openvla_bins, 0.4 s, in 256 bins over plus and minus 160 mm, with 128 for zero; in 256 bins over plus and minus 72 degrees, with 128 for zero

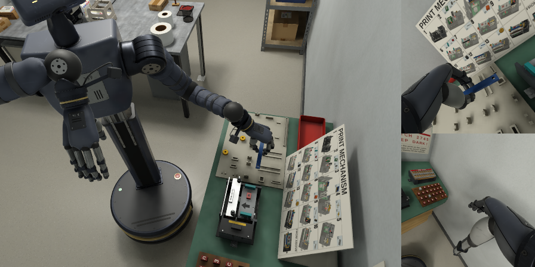R -242 53 674, 8 61 79, 22 76 -61, 96, tips 15 -12 123, 21 106 124, 4 106 125, -13 107 122, -28 104 102. L 239 68 1082, 14 62 77, -96 -11 26, 11, tips 15 -33 124, 24 -59 125, 7 -59 125, -10 -41 57, -22 -42 51. Base. Camera 1020, -8 -61 -79

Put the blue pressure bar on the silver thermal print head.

128 128 128 128 128 128 255 128 128 128 128 128 128 128 128 128 128 128 128 128 128 128 87 171 78 128 128 128 0 128 128 128 128 128 128 128 128 128 128 127 127 128 128 128 128 128 128
